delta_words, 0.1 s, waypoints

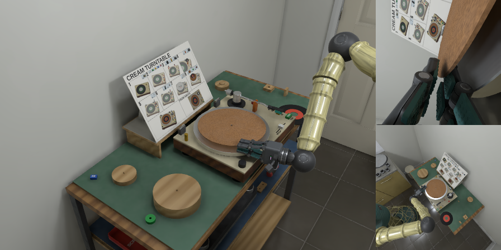R 202 897 1048, -90 4 43, 1 100 -8, 10. Base. Camera 1042, -1 60 80, 100 1 0

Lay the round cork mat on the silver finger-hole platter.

R right 3 near 20 B500500500
